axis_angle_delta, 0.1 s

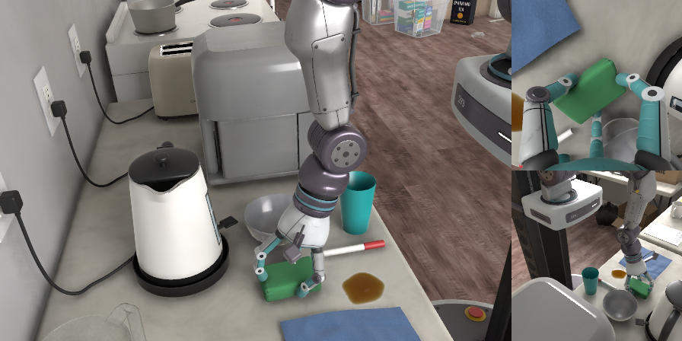R 420 30 23, 34 3 -94, 54 -83 17, 57, tips 0 -35 123, 30 17 123, -31 18 123. Camera 505 572 549, -8 -85 -52, -99 14 -7

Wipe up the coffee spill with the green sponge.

position: 0.0 0.0 0.0; gripper: 4.1; thumb: 0.0 0.3 0.0; index: -0.3 -0.1 0.0; middle: 0.4 -0.2 0.0
